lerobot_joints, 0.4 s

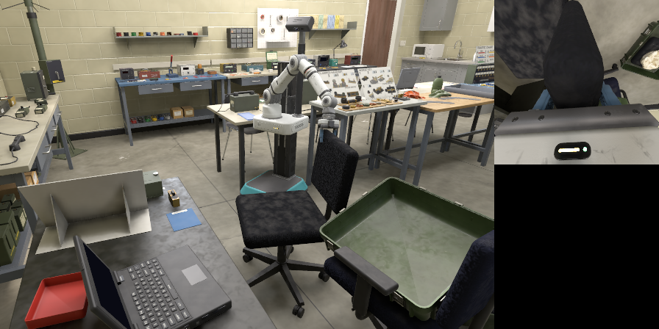R joints -66 44 83 -21 37 33, 379 611 865, 31 18 -93, -73 68 -11, 65. Torso joints 440. Base. Camera 2009 1329 1448, -72 -58 -39, -63 78 -1
{"j1.pos": -66.4, "j2.pos": 44.4, "j3.pos": 83.3, "j4.pos": -20.7, "j5.pos": 36.7, "j6.pos": 33.0, "grip.pos": 59, "t1.pos": 440.5, "forward.pos": 0.0, "left.pos": 0.0, "turn_left.pos": 0.0}

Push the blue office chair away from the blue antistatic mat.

{"j1.pos": -76.4, "j2.pos": 43.5, "j3.pos": 85.0, "j4.pos": -24.2, "j5.pos": 39.2, "j6.pos": 43.3, "grip.pos": 51, "t1.pos": 440.6, "forward.pos": 0.0, "left.pos": 0.0, "turn_left.pos": 0.0}
